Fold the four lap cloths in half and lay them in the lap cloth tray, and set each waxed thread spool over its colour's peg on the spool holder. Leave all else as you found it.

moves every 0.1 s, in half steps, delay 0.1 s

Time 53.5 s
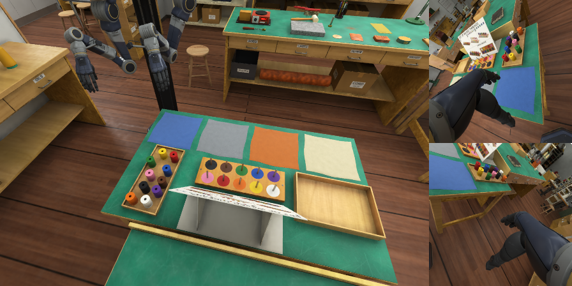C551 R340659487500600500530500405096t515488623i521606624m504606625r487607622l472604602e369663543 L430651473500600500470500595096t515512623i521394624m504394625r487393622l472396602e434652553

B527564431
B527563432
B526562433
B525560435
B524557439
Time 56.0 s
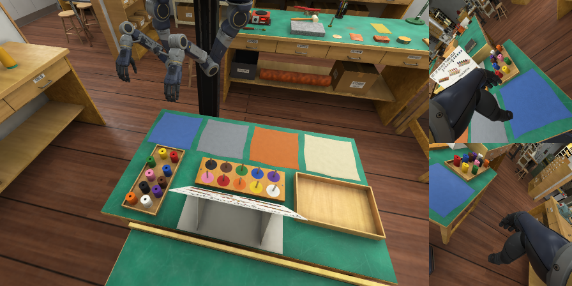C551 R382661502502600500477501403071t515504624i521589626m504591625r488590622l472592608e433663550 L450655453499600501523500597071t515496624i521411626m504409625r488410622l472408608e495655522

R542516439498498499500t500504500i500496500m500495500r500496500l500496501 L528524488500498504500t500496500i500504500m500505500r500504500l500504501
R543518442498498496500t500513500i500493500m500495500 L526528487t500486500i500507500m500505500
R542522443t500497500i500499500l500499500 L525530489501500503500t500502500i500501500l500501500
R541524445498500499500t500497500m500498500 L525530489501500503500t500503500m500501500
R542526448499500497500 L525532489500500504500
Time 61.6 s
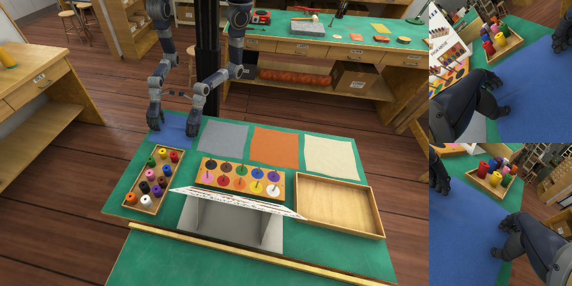C551 R422708452511599495478497402053t516515624i521583626m504582625r488584622l472586609e430662558 L467708441488599500522503597056t515487624i521417626m504416625r488416622l472414609e531663527

Rt499489500m500503501 Lt500509500
R501500503t499491499m499503500 L501500503m499500500
Rt499496499 Lm500501500
Rt500503500 Lt499502500
Rt500505501 Lm500502500
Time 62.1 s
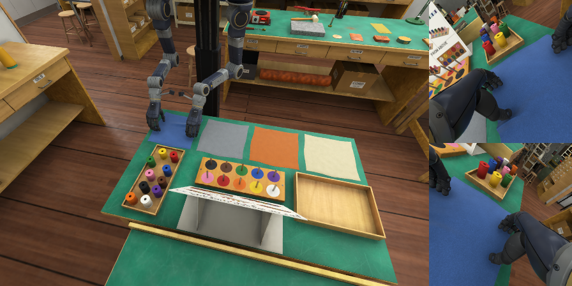C551 R422707452511599495478497402065t515504624i521583626m504584626r488584622l472586609e430662558 L467708441488599500522503597063t515494624i521417626m504415625r488416622l472414609e531663527

Rt500505501 Lt499500500
Rt500503500 Lt499499500
R499502502t500503500m500501500 Lt499498500
Rt500503500 L502502501
R502504501t500503500 L502504501t500497500
hold
Rt500504500 Lt499496501
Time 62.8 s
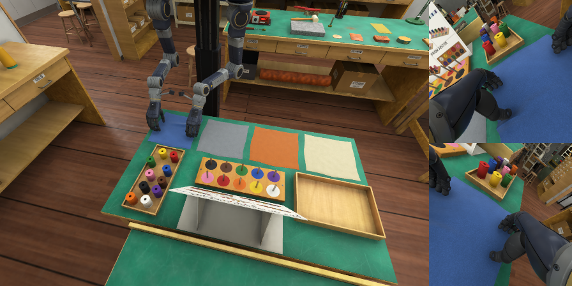C551 R422707452511599495478497402060t515508624i521583626m504585625r488584622l472586609e430662558 L467708442488599500522503597061t515493624i521417626m504416625r488416622l472414609e531663527

R500504500m501500500
Lt499495500
Rt500505500
Rm500499500 Lt499495500
Lt499494500
Rt500506499
Lt500493500
hold
Lm501501500
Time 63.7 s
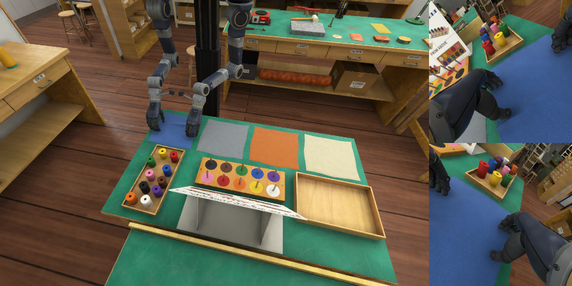C551 R422708452511599495478497402056t515512624i521583626m504584625r488584622l472586609e430663557 L467707442488599500522502597061t515492625i521417626m504416625r488416622l472414609e530663527

Rm500499501 Lt500492499
Rt499502501
Rt499501501 Lt499492499
Rt499500501 Lm500501500
hold
Rt499499500
Rt499498500 Lt499497500
hold
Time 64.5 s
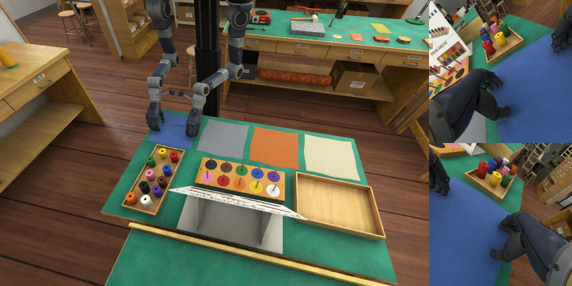C551 R422707452511599495478497402055t515513625i521583626m504583626r488584622l472586609e430663557 L467708442488599500522503597056t515488624i521417626m504417625r488416622l472414609e531663527

Rt499497500 Lt499498501
Lm499500501
Rt499497500m499501500
Rt499496500 Lt500499500
hold
Rt500495500
Lt500499500m500499500
Rm500501499 Lt500501500
Rt500494499
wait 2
R501502505m501500501 L501502503
R501500505 Lt500501500m500498500
